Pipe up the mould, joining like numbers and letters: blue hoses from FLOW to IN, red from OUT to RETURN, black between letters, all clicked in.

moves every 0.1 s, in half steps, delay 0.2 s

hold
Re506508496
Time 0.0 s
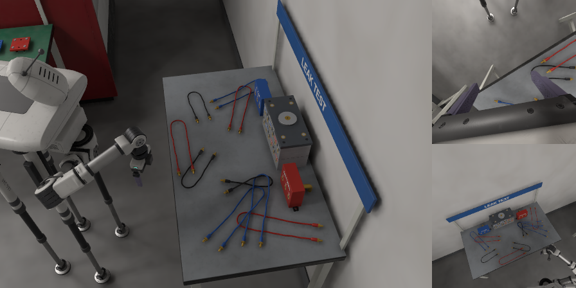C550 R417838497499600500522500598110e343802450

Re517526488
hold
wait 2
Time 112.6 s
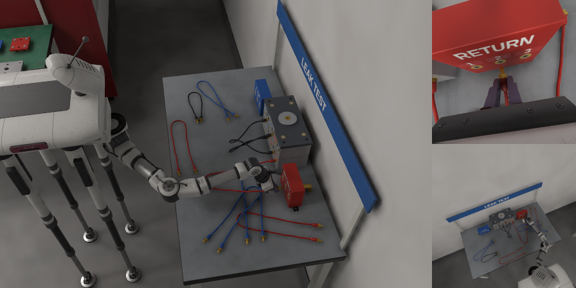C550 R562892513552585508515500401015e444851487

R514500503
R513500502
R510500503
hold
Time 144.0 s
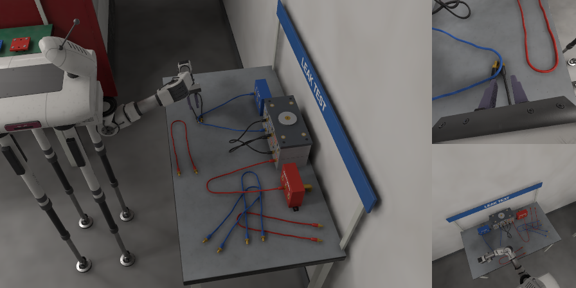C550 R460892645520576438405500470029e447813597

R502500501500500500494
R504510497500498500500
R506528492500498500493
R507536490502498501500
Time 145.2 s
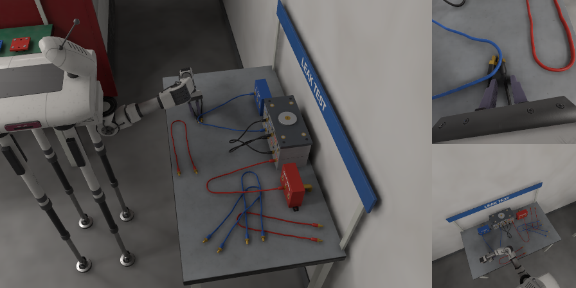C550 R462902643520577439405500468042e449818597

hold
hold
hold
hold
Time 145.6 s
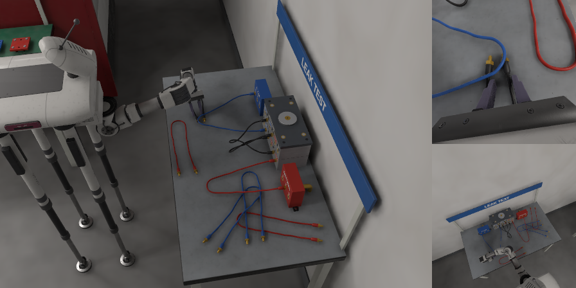C550 R464902644521577439405500468022e449818597

hold
R497500496
R490500493
R489500490
R495500491
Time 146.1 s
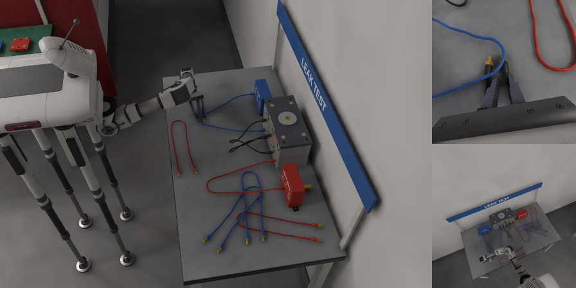C550 R463902643521577439405500468022e449818597

R501500489
R503500484
R506500478
R509500478
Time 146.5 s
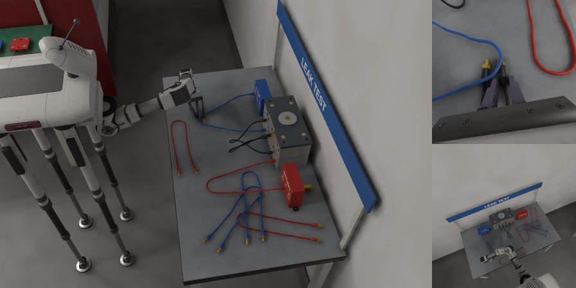C550 R463902640521577439405501468022e449817594

R509500478
R507500477
R506502483
R504506491
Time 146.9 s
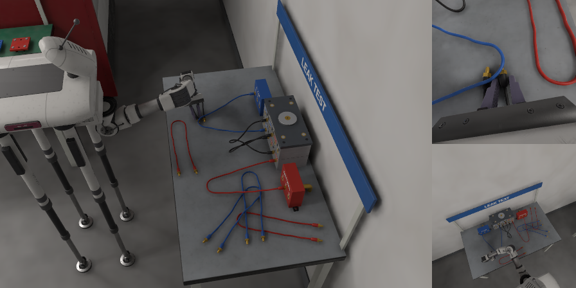C550 R464902635521577439405501468022e450816590

R502508496
hold
hold
R502508496500500500477
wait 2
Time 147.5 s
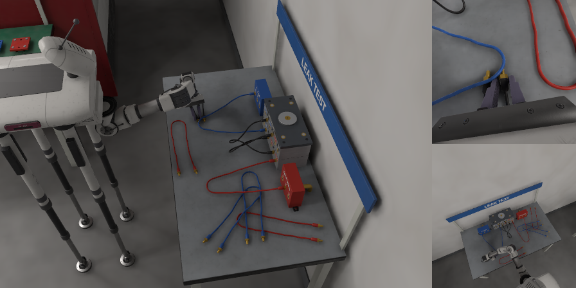C550 R464902635521577440405500468023e450816590

hold
R502508496
hold
R499506502
R493496523
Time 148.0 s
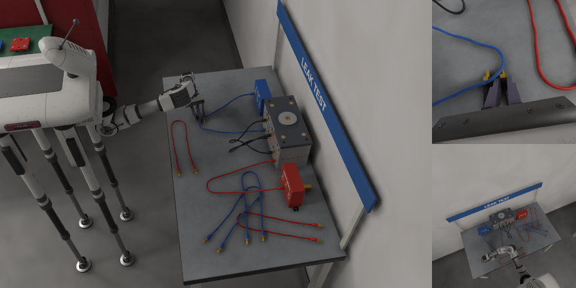C550 R464902635521577439405500468014e450816589

R486482547500498500500
R481470562
R483464567500494500500
R492446563500480500500
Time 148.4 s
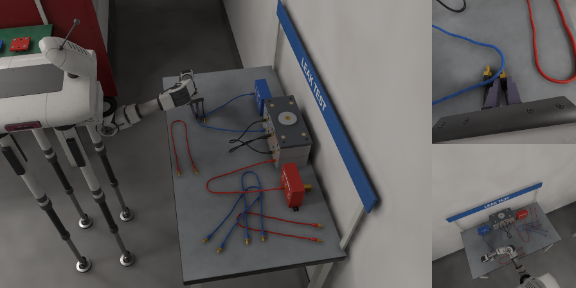C550 R463899641521577439405500468014e448816596

R503426557498466499500
R510410552496456498500
R516404550496450498500
R516402550496448498500
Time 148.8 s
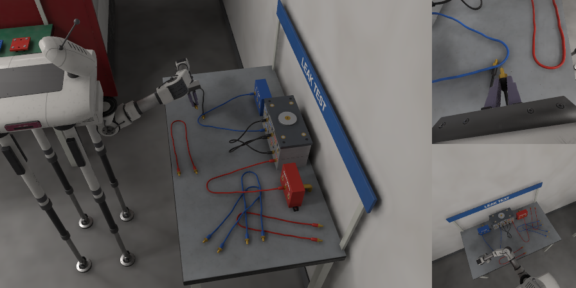C550 R462884656535576445415500447014e444808603

R516402550497448496500
R516402550497448496500e487464485
R516402550499448497500e497482479
R516402550499448497500e502492477
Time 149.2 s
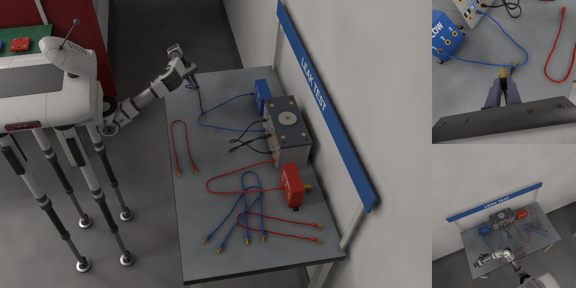C550 R465862667555574461442500419014e439798602

R516404550498450495500e505498480
R512416544498456495500e505498485
R511432537499464497500e502494487
R507450528500474500500e504502491
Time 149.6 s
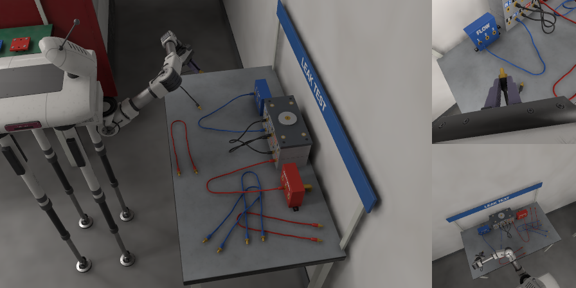C550 R468844676566572480472500404014e440796598

R505468518501482498500e509512495
R503486508e506512496
R501496503500498500500
hold
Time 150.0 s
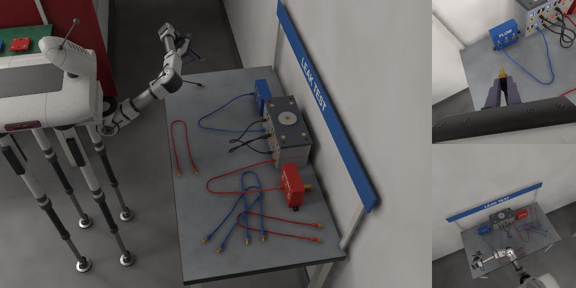C550 R470834682569572492489500401014e441798596

hold
hold
hold
R512502479498498499500
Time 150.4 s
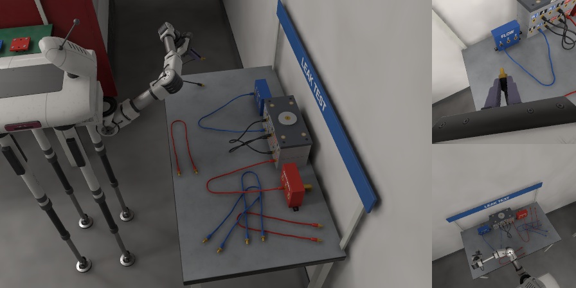C550 R470834682569572493489500401014e441798597

R530502457494496499500
R546502433491496500500
R557502419489494499500e515502423
R564504409489494499500e522524413
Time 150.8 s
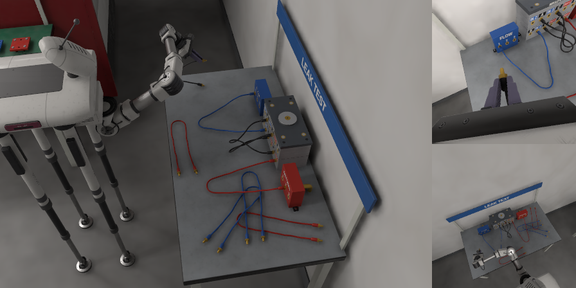C550 R474834676570571492491497400014e443797588

R567504403489494499500e519528411
R569504403487492498500
R569502404486492497500
R567502403488494497500
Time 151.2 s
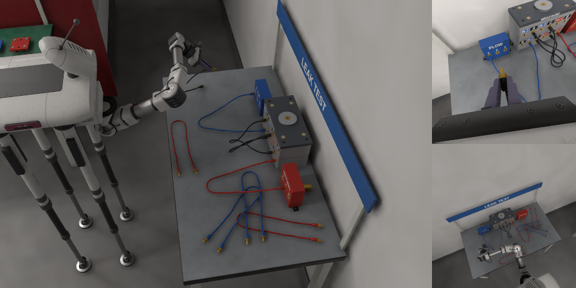C550 R488835656571570490496489401014e446801569

R567504403488494497500e500532418
R569512404487492498500e500542422
R569526409487492498500e494534430
R563548424485492499500e492528443
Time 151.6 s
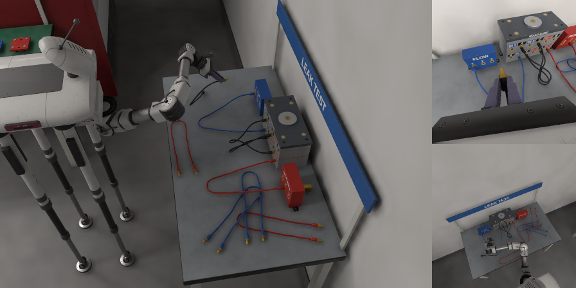C550 R503836635573567487502480402014e445806551

R556572438485492499500
R550592457486494502500
R542604474488494503500
R538604485490494502500
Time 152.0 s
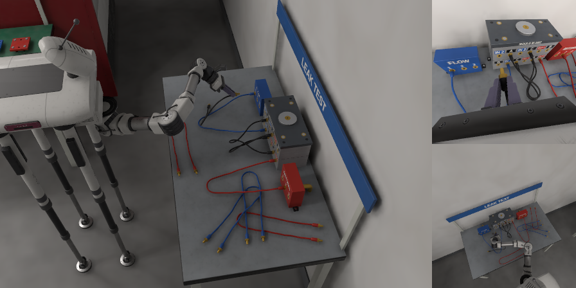C550 R517848619574566485507469405014e445813542

R538598490492494503500
R541588493492496503500e514530518
R544580497493498501500e512522521
R547568500496498500500
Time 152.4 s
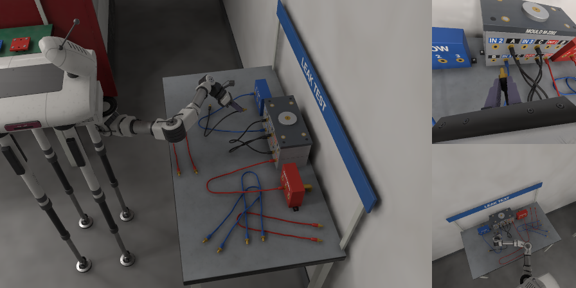C550 R525871616573566483512463408014e448822544

R547562505
R546554507
R544548506498498499500
R538538505
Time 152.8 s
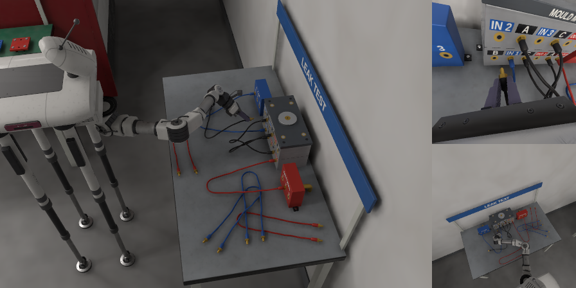C550 R535886616573566481513460409014e451830550

R529532505
R516516503
hold
R500498500
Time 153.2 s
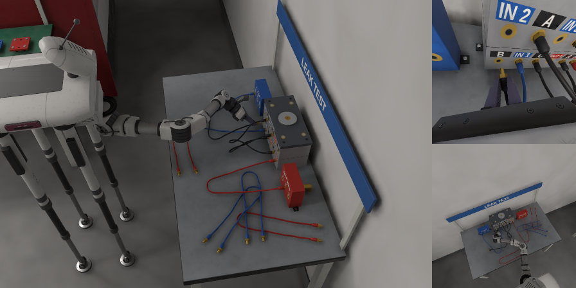C550 R543894618573565481514459410014e452835554

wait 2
R500500500
R508500502
R519500507
R522500509
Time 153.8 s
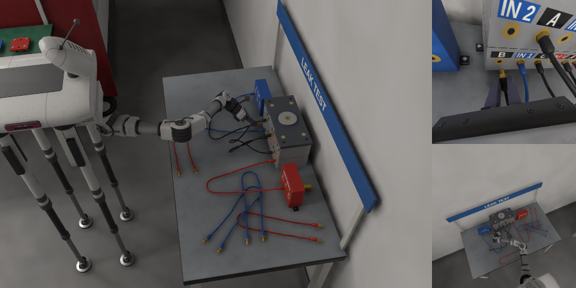C550 R544894618573565481514459410014e452835555

R520498505
R515498501
R513500502
R511500501
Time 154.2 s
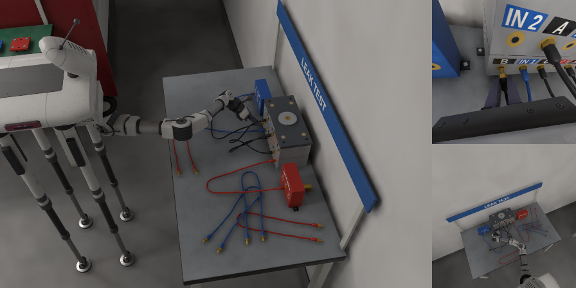C550 R548894619573565482514459410014e453836558

hold
hold
R519500502
R530500503
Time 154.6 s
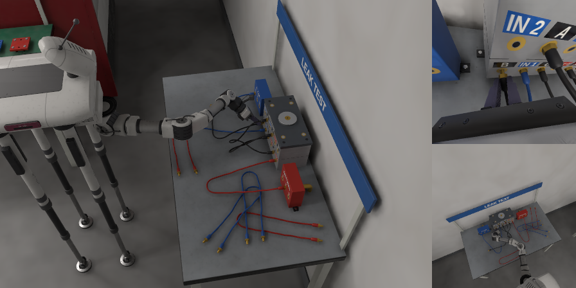C550 R549894619573566481514459410014e453836559

R531500504
R536502504
R534502503
R526502501
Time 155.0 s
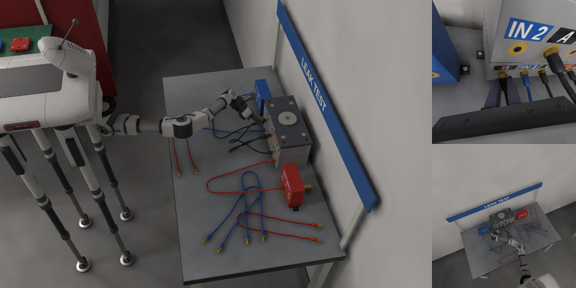C550 R551893620571567480514459410014e454836562

R517502502
R507502499
R501502498
R499502497
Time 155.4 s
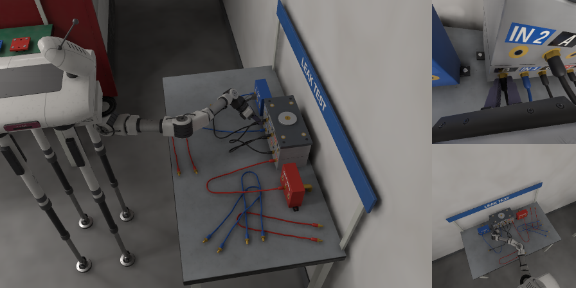C550 R551893620572567480514459410014e454836561

hold
hold
R498504499501500498515
hold
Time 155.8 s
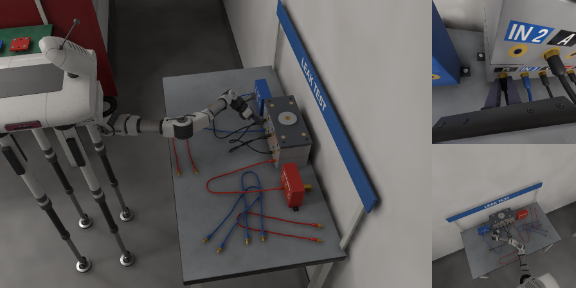C550 R551893620573565482514459410014e454836560

hold
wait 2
R500498500
R499494502
R489478508
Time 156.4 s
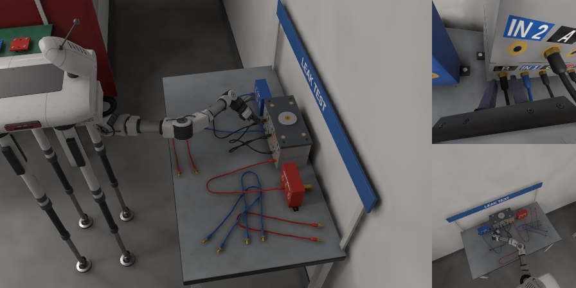C550 R551894619573565482514459410029e453836560

R477458515
R459438525
R446426529500496500500
R437430534504482502500
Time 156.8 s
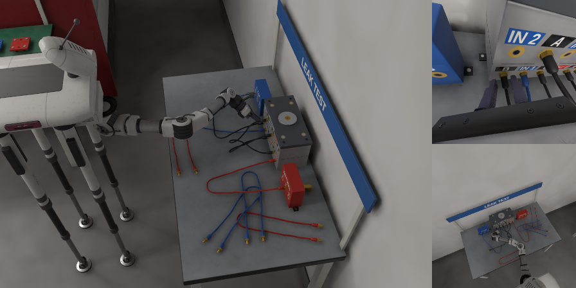C550 R547887622574565482514459410029e453831559

R432444536506468505500
R436470531508458506500
R444494528510454507500
R448510526512450508500
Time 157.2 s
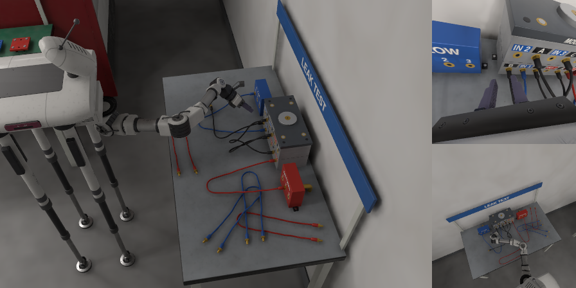C550 R533874629574567496529463412029e449824548

R448512524511450510500
R447510521508450511500e476508444
R447510523508450511500
R447508523508450511500
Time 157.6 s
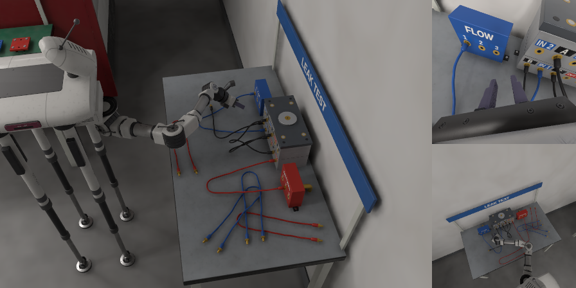C550 R521875634565571527561472426029e445826535

R446510520507450512500
R444510519505450513500
R442510519505450513500
R443508517502448514500
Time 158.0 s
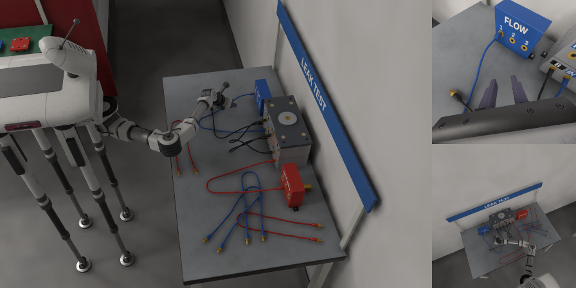C550 R509877639544573552586481452029e441830528

R442510514500448513500
R440510518500448513500
R443516517500450513500
R448534519498456513500
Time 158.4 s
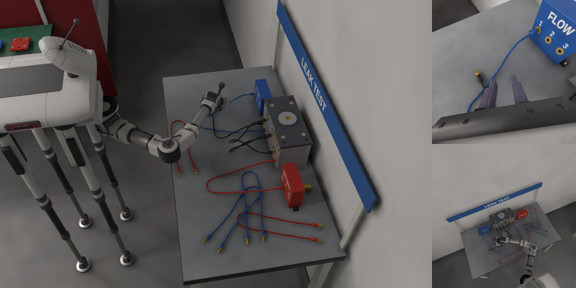C550 R496879642514575564599491488029e442839527

R458552522497466510500
R475554519497480505500
R490544515499490502500
R497526507
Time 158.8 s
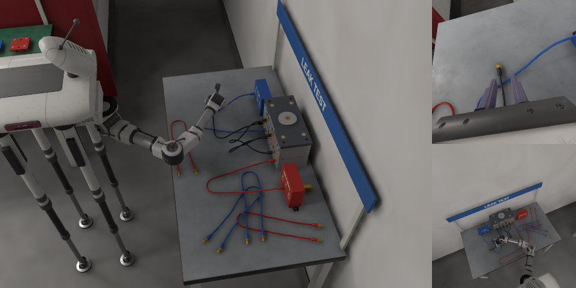C550 R486888647488576564598500518029e444847533

hold
R500500500
hold
hold
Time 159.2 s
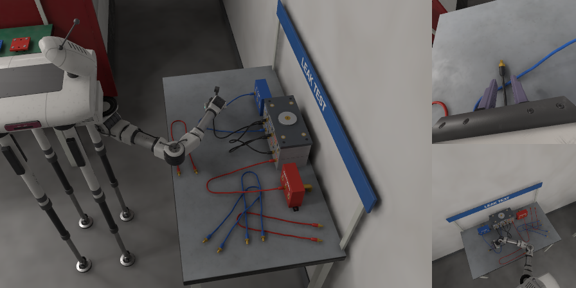C550 R485891648487576564598500520029e445849534

hold
R497510514500496500500
R495520529498492499500
R492530539498490499500
R492532540500490500500
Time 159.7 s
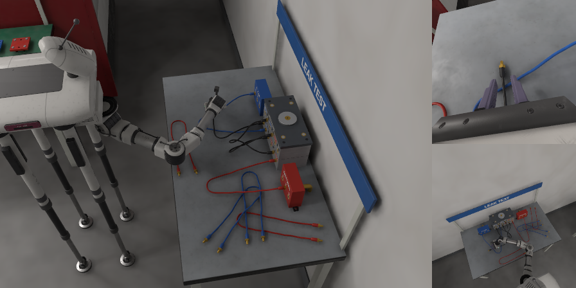C550 R485893651486576563597500523029e446850537

R494532530500492500500
R496530518
R497524510
R498520504500500500500
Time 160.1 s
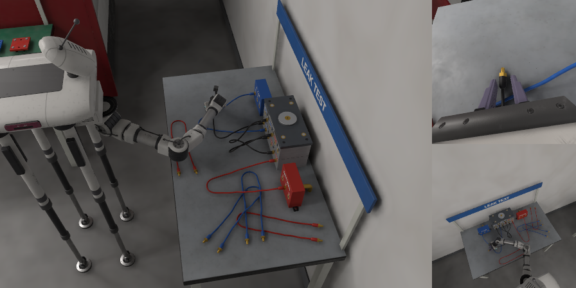C550 R484900658482577562596500528029e448854543

hold
R500508500
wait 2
R500508500498500499471
hold
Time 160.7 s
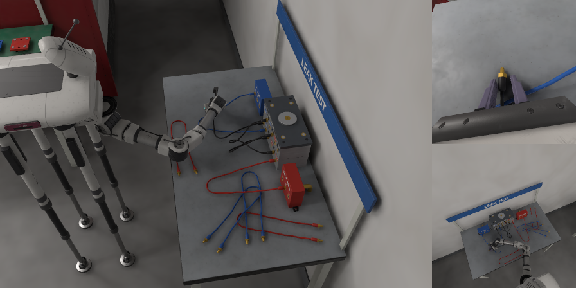C550 R483902658482576562596500528029e448855544

hold
hold
hold
hold
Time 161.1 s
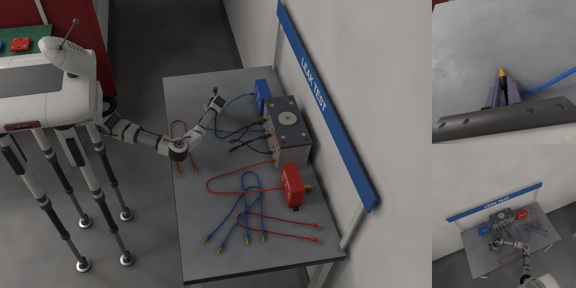C550 R483902658482577562596500528014e448855544

R504492497
R506464492
R507430481500504500500
R509406469502512501500
R511398454502522501500
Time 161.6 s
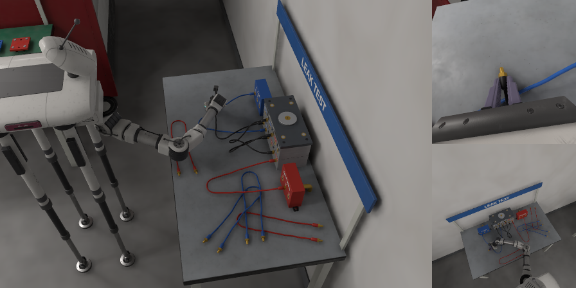C550 R484892655484577562597500526014e448851542

R514396440502534501500
R517394428502542501500
R520396423502546501500
R523406416502548501500
